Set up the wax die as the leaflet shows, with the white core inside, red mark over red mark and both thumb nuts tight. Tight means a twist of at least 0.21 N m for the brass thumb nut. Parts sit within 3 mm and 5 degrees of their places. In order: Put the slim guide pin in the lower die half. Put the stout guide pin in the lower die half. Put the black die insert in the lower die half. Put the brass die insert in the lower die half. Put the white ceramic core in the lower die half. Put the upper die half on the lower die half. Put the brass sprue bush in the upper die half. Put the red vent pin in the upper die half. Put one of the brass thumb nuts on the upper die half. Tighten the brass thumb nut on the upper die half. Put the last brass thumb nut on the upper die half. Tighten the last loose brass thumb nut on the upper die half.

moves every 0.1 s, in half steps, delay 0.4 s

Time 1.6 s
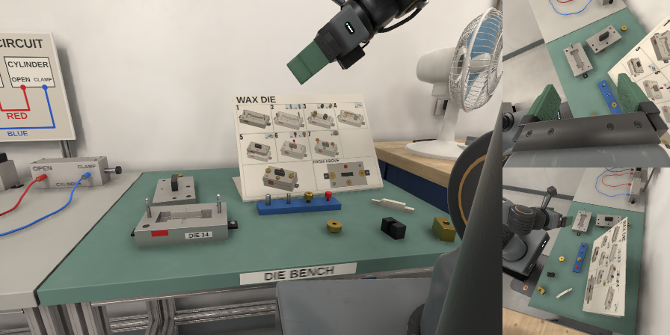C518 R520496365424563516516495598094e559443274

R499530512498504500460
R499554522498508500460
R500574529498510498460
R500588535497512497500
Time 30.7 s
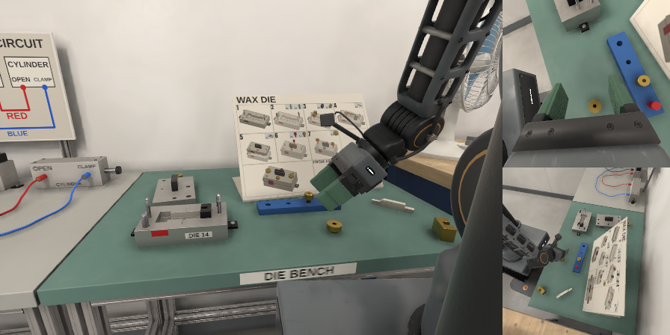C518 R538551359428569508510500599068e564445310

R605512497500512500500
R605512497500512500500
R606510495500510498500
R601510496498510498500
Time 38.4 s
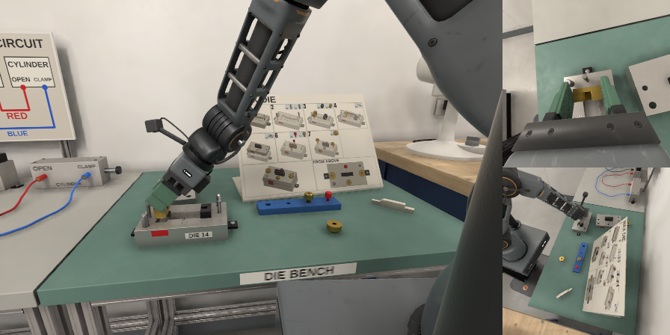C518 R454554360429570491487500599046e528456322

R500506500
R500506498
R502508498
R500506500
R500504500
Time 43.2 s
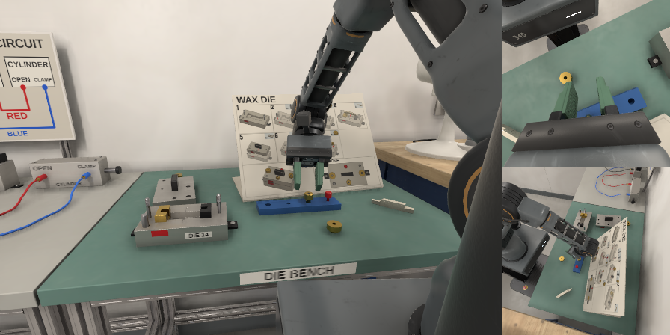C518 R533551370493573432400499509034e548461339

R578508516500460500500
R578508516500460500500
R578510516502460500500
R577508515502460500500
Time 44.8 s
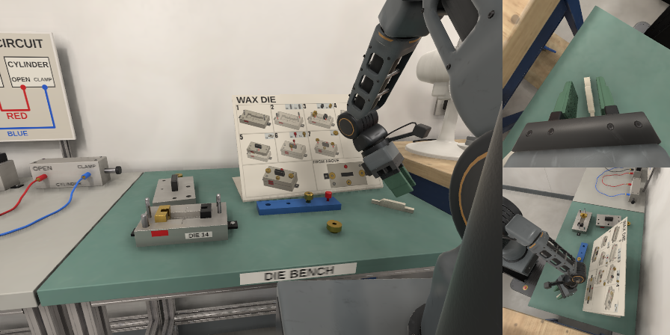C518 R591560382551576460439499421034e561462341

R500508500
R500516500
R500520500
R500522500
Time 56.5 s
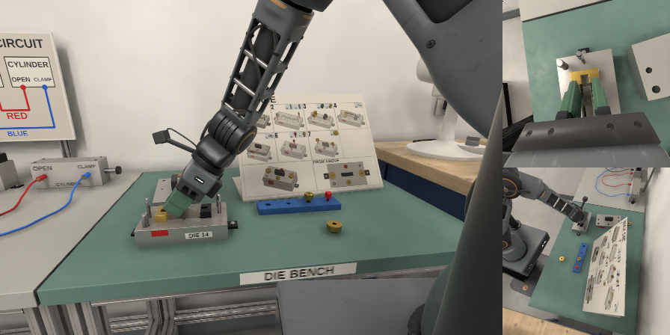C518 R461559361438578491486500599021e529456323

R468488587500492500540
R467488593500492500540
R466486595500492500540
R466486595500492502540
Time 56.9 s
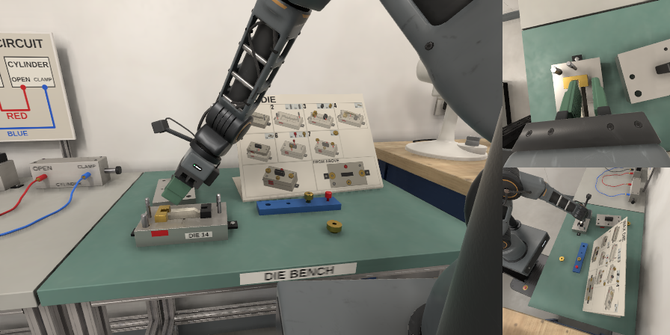C518 R457554370437577489483500599021e528459326

R468488589500492502532
R469490581502494502500
R479498557502496500500
R489506532
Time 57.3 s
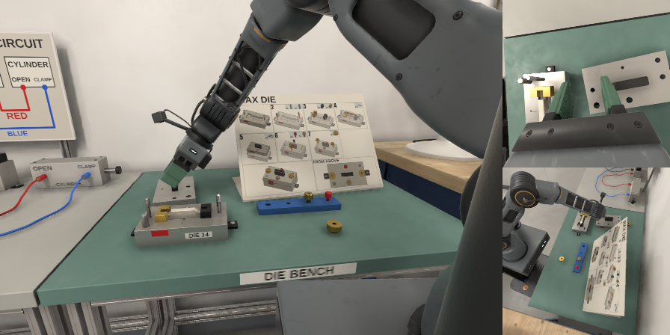C518 R450552390438577485477501597055e523470338

R495506513
hold
hold
hold
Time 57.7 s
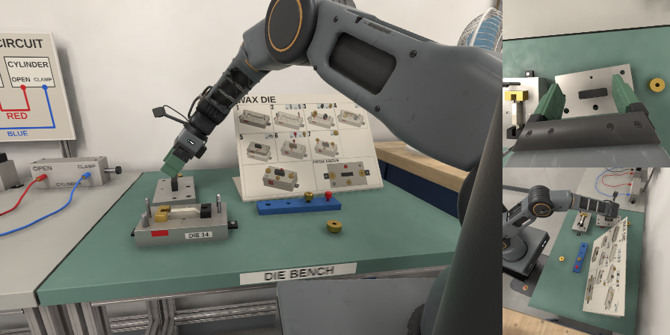C518 R446552403439577482473501596078e520482345

hold
R498508500
R498516500
R500524500
R500524500
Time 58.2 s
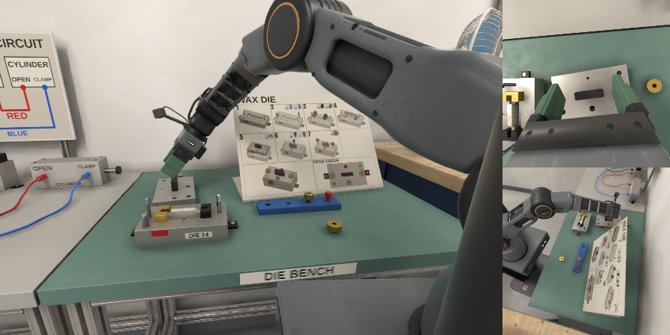C518 R445552403439577483473500596078e520483345

R500528500
R500530500
R502526500
R502516500
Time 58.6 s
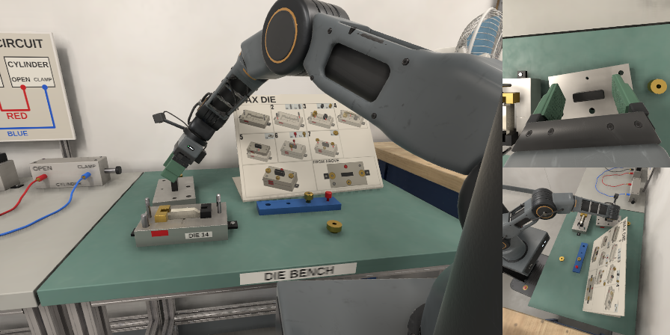C518 R445556403439577483473500596078e519485346

hold
hold
R500500500500500500460
R500500500500500500460
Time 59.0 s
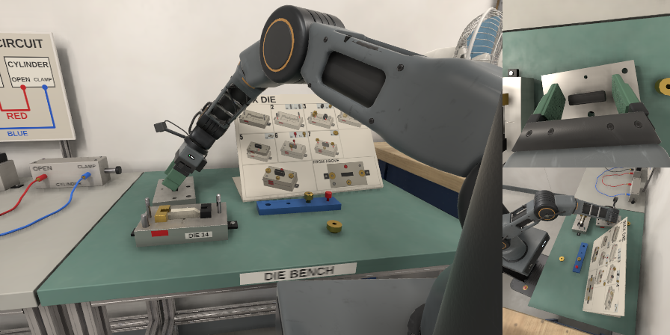C518 R445561403439577483473500596078e519487347

R500500500500500500460
hold
R500500500500500500460
R500500500500500500460
R500500500500500500490
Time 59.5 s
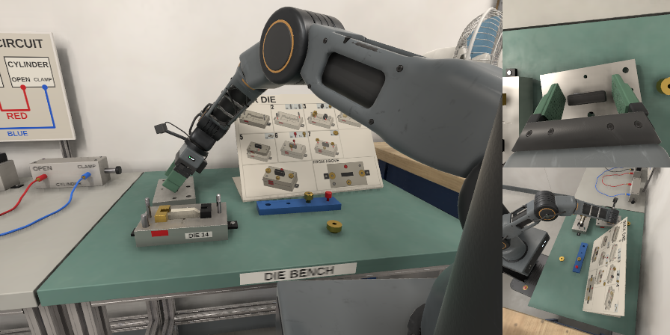C518 R445562403439577483473500596068e519487347

R500500500500500500490
R500500500500500500490
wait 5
R500482500
R500462498
R500432498500502502500
R503416495499508504500
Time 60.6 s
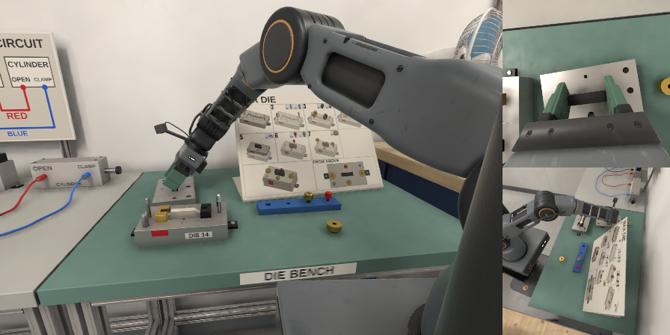C518 R445562403439577483473500596056e519487347

R508428490496516507500
R510454482494526509500
R511474478494532509500
R512480476494534507500
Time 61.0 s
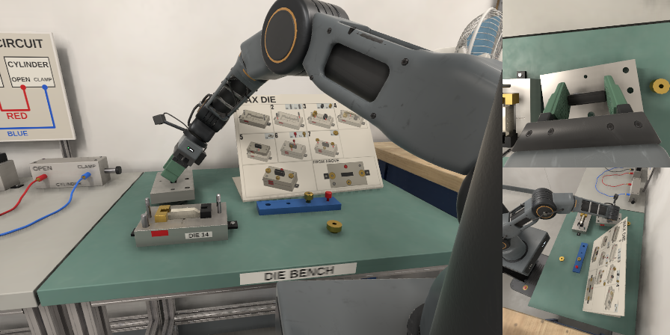C518 R445551403438577484476501597056e520481345

R512480474494534507500
R514480474497534505500
R514482474499534506500
R516482475499536504500
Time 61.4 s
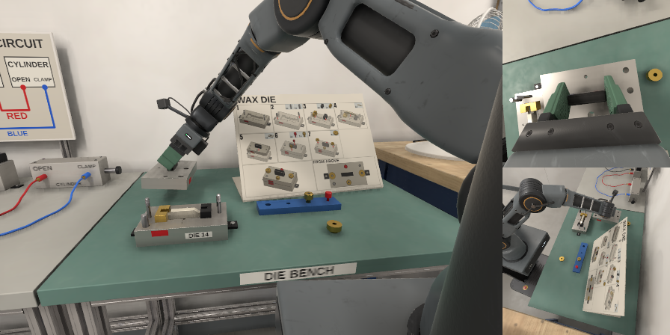C518 R447545399431572496498504600056e524470338

R516482473497536503500
R516480473499534504500
R516482473500534502500
R516482473500536500500
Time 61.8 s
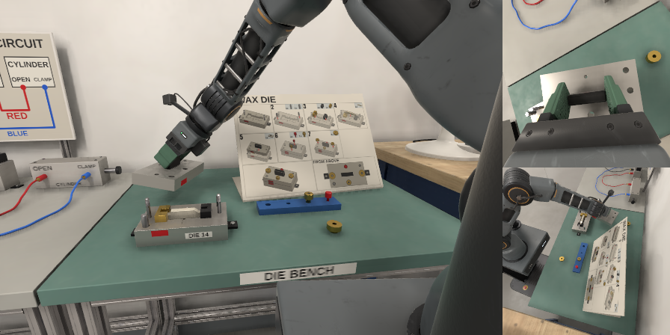C518 R449543394429570514524506597056e528461329

R517480471500536500500
R517480469502536500500
R519482469502536498500
R519482469500534498500
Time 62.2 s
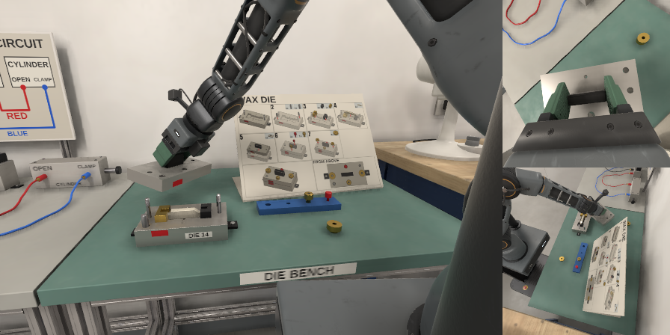C518 R452540389434569529546506589056e530456322

R519482469498534498500
R520482468498536498500
R518482465497536495500
R518480467497534495500
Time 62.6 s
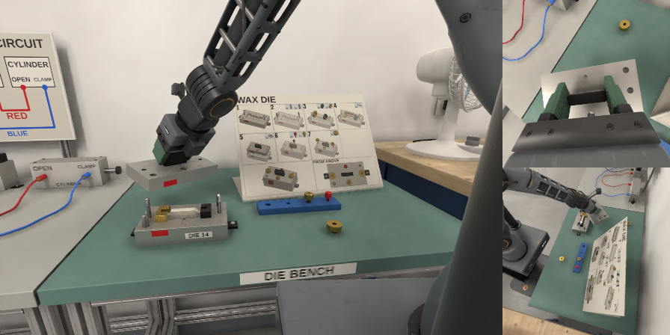C518 R456537382447569549571504571056e533450312

R520482468497534495500
R520482468497534497500
R518482467495534497500
R516482467493534494500
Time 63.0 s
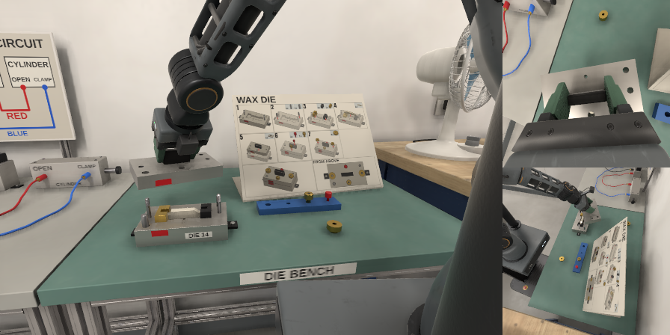C518 R460534375464572560587502549056e534448305

R512492472493528494500
R511506478495522497500
R507526489498512498500
R501538496500504498500
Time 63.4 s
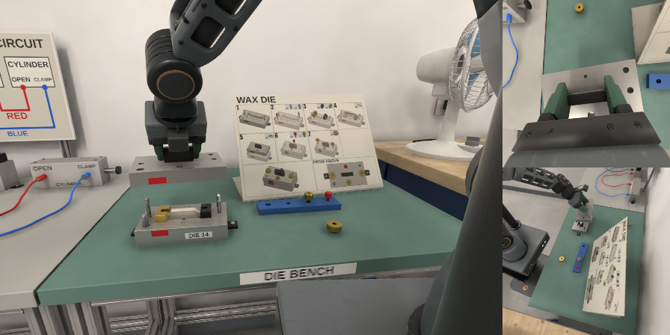C518 R465531368484575564597500525056e535447301

R500536498
R500522498
R501508496
hold
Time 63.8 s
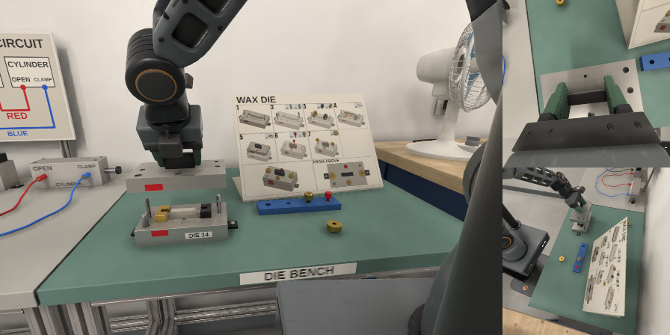C518 R466535365492577563599498514056e533447301

hold
hold
hold
hold
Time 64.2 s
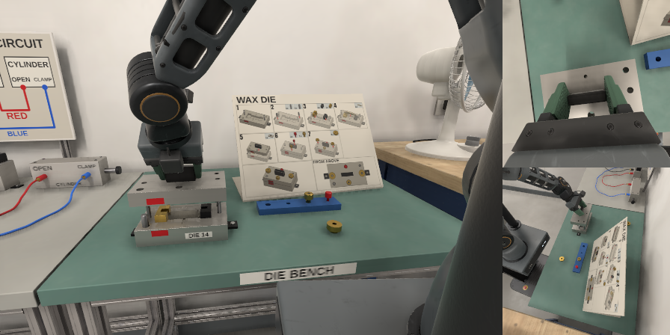C518 R466541365492577563599498514056e529449303

R502492498
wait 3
R500498498
R500502498
R500502498
R500500498
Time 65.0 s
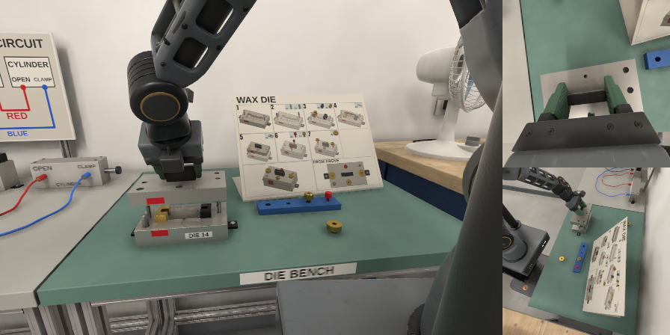C518 R466540365492577563599498514056e530449303

R502502498
R502504498
R500502498
R500498498
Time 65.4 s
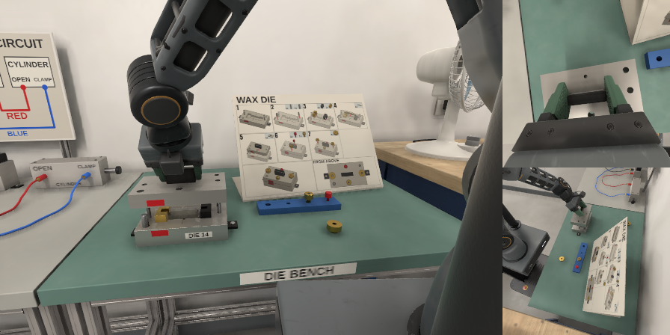C518 R466541365492577563599498514056e529449303

R500496498
hold
hold
hold
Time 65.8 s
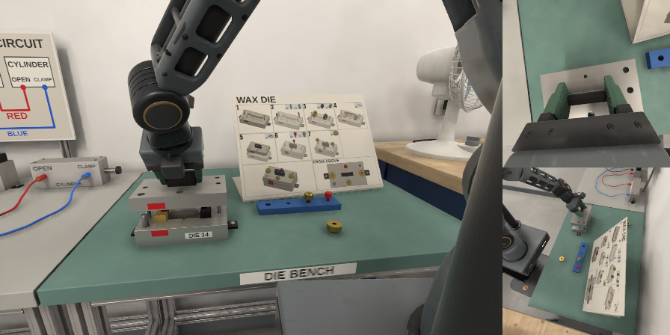C518 R466543365492577563599498514056e528450304

R500500498
R500504498
R502506498
R503504497
R503502497
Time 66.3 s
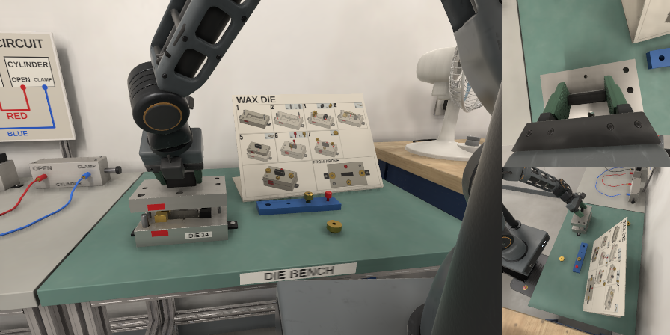C518 R466544365492577563599498514056e528450304

R500502498
R500502498
R500502498
R500502498
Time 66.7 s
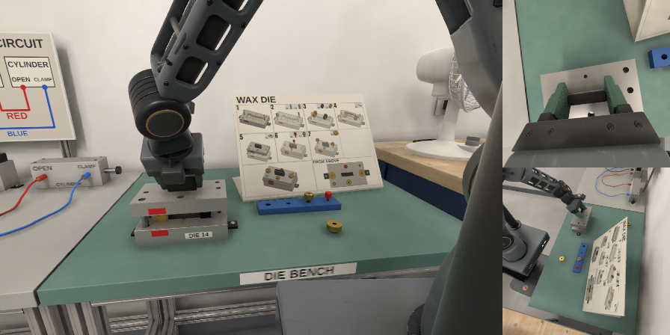C518 R466546365492577563599498514056e527450304

R502500498
hold
hold
hold
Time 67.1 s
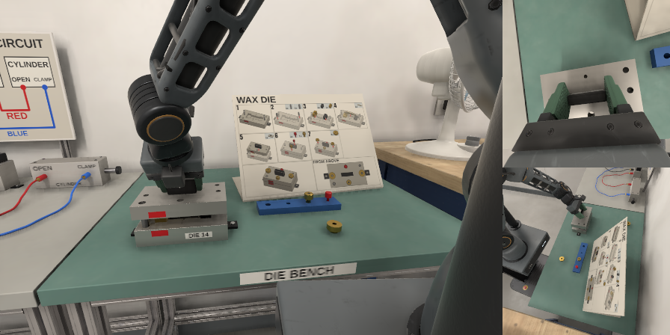C518 R466547365492577563599498514056e526451305

hold
R500498498
R500504498
R500512498
R501516496
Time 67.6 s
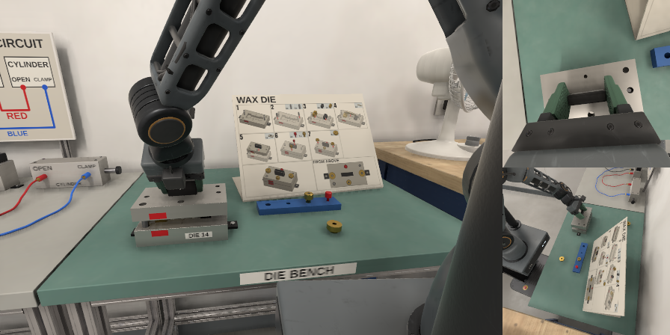C518 R466548365492577563599498514056e526451305

R503514497
R502514498500502500516
hold
R500500498500500500500
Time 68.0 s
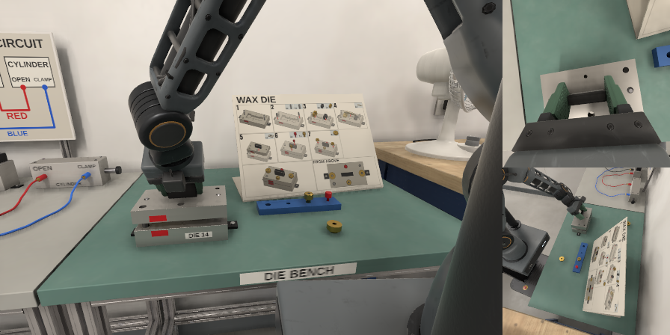C518 R466550366492577563599498514056e524452306

hold
hold
hold
hold
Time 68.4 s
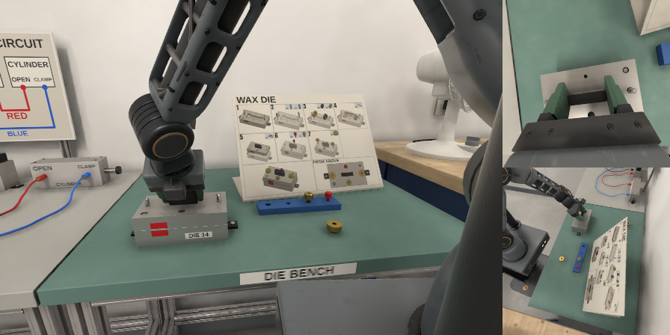C518 R466552365492577563599499514066e523453306

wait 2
R502488500
R502472500
R503450503
R511440505500502500472
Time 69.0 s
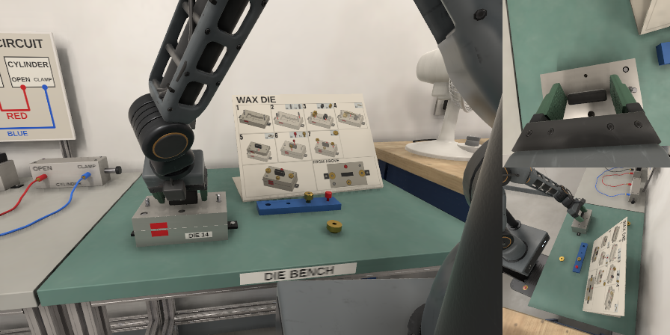C518 R466553365492577563599498514072e523453306

R536460512502508500500
R563488520504514501500
R581508531506520501500
R593512533508522500500
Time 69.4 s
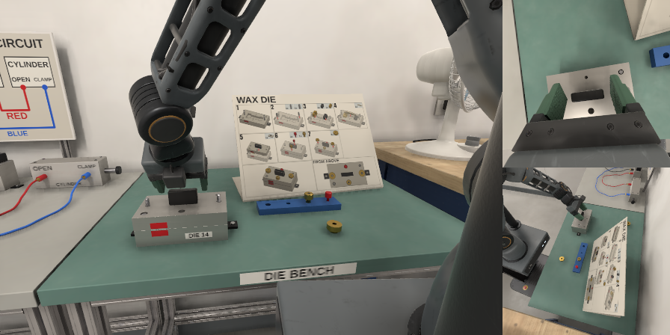C518 R467545366492577563599499514072e526451305

R597514534509522498500
R599516533509522498500
R599516535508522500500
R599516535508522500500
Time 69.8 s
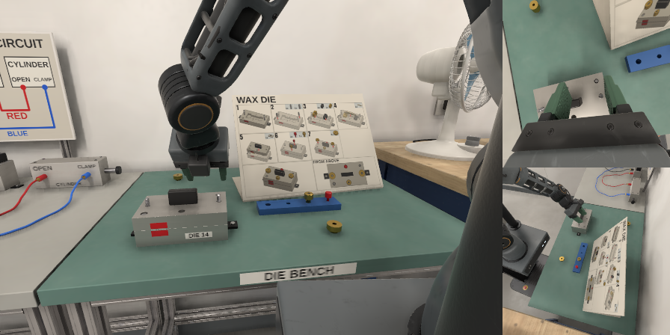C518 R480543370499575566600499503051e533448303

R599514533509524498500
R599514533509524498500
R599514533509522498500
R597516532507522495500
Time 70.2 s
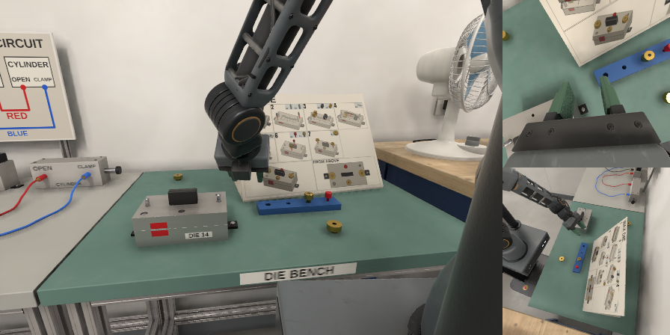C518 R501546377510571570599499487044e538446305

R589514530507522495500
R574514525507518497500
R548518515504512499500
R523524507
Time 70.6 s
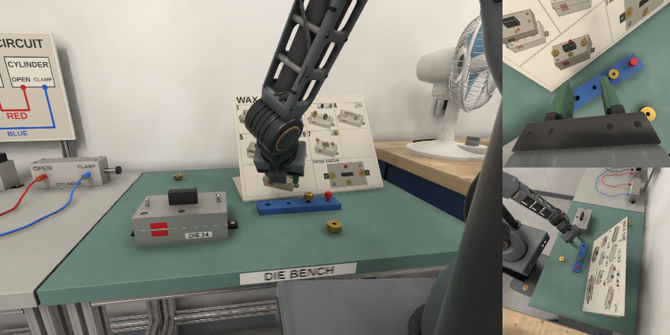C518 R525550385524566571595499469044e542447310

R507518504
hold
hold
hold
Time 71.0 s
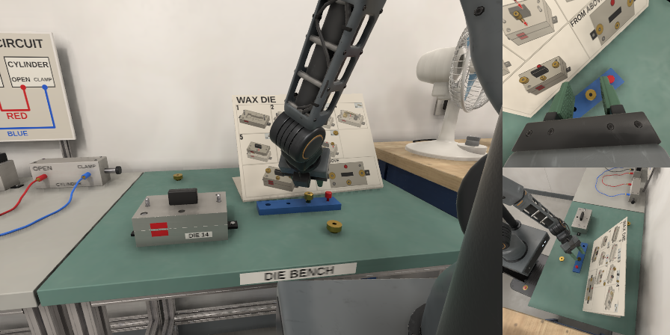C518 R536553388531564571592499460044e543448314

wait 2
R500508500
R500516500
R500522500
R500522500
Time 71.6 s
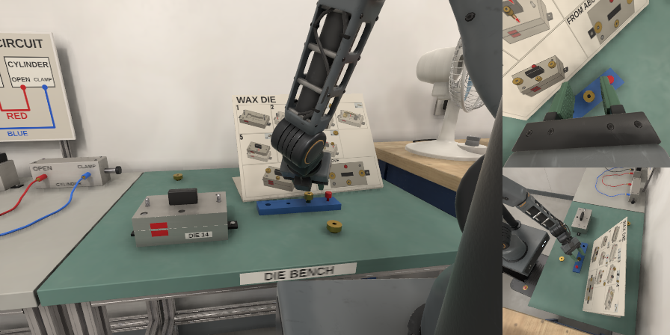C518 R536555389531564571592499460044e542449316

R500518500
R500514500
hold
R500502500
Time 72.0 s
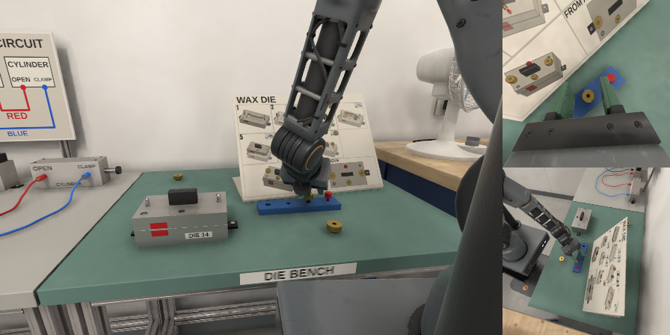C518 R536559388531564571592499460044e540451320

hold
R500500500500500500460
R500500500500500500460
R500500500500500500460
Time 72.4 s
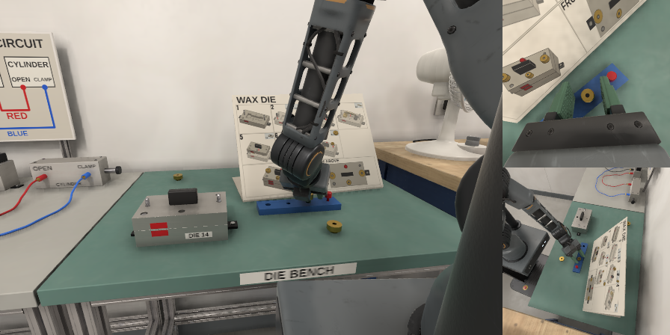C518 R536560389531564571592499460044e539452321

R500500500500500500460
hold
hold
hold
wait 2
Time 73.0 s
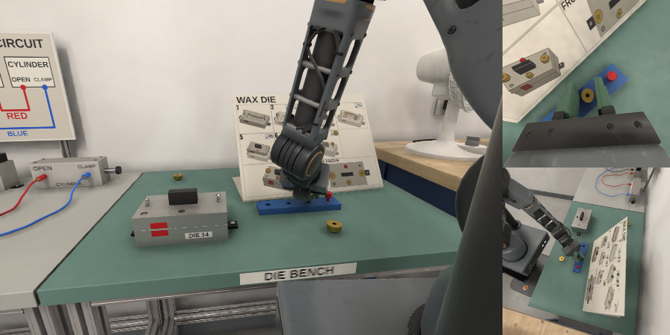C518 R536560389531563571592499460024e539452321

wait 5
R500502500
hold
hold
R500492500
R500480500
R497460497
R489450493500498500500
R465456484500490500500
